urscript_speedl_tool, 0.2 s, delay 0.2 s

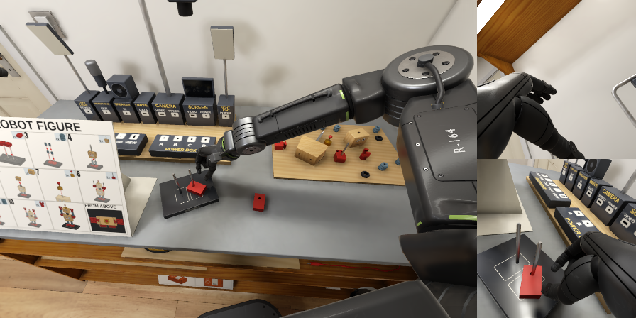R -102 440 337, -29 91 -28, -67 1 74, 10, tips 13 23 104, 13 56 105, 5 37 63, -8 34 55, -18 33 50. L -375 85 317, 7 41 91, 13 90 -41, 81, tips 13 10 103, 18 -89 104, 3 -90 105, -11 -90 102, -24 -88 86. Base. Head -12 48. Camera 1347, 0 74 67, 100 0 0

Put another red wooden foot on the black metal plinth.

speedl(in_tool([-0.006, 0.022, 0.018, 0.22, -0.02, -0.61]), a=5) # right
rq_move(223) # right
set_thumb([0.000, 0.000, 0.000]) # right
set_index([0.000, 0.000, 0.000]) # right
set_middle([0.000, 0.000, 0.000]) # right
set_ring([0.000, 0.000, 0.000]) # right
set_little([0.000, 0.000, 0.000]) # right
speedl(in_tool([0.000, 0.000, 0.000, 0.00, 0.00, 0.00]), a=5) # left
rq_move(0) # left
set_thumb([0.000, 0.000, 0.000]) # left
set_index([0.000, 0.000, 0.000]) # left
set_middle([0.000, 0.000, 0.000]) # left
set_ring([0.000, 0.000, 0.000]) # left
set_little([0.000, 0.000, 0.000]) # left
set_base([0.000, 0.000, 0.00])
set_head([0.00, 0.00])
